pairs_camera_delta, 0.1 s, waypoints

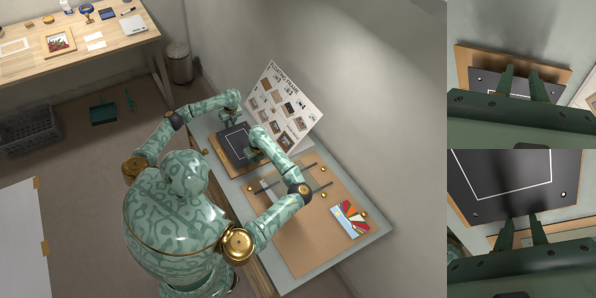R 151 63 1316, 3 57 82, 90 -38 23, 28. L 34 -129 1445, 0 52 85, 90 -38 23, 28. Base. Camera 1201, -2 -54 -84

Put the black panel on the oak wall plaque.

R: position x=-3 y=+2 z=+12 rotation rx=+1.6 ry=-0.6 rz=+0.1 | L: position x=+6 y=+13 z=+5 rotation rx=-2.0 ry=+0.9 rz=-0.7 grip=-1 | base forward=+0 left=+0 turn_left=+0.0
